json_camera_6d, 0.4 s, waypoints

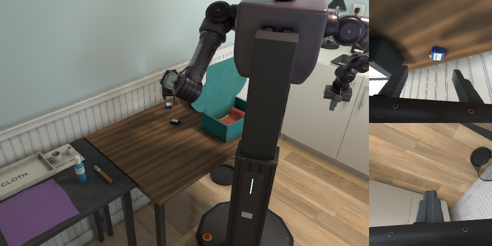R 705 -74 1544, 8 64 76, -95 -18 25, 0. L -65 -138 1744, -6 31 95, -100 5 -7, 72. Base. Camera 1720, 0 -83 -55
{"right": {"position": [0.705, -0.074, 1.544], "rotation": [-0.298, 0.745, -0.597, -0.951, -0.176, 0.255], "gripper": 0.000}, "left": {"position": [-0.065, -0.138, 1.744], "rotation": [0.068, 0.951, -0.301, -0.996, 0.048, -0.074], "gripper": 0.072}, "base": [0.000, 0.000, 0.000]}

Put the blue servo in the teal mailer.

{"right": {"position": [0.705, -0.074, 1.544], "rotation": [-0.298, 0.745, -0.596, -0.951, -0.176, 0.255], "gripper": 0.000}, "left": {"position": [-0.094, -0.105, 1.849], "rotation": [0.067, 0.951, -0.301, -0.996, 0.047, -0.074], "gripper": 0.073}, "base": [0.000, 0.000, 0.000]}
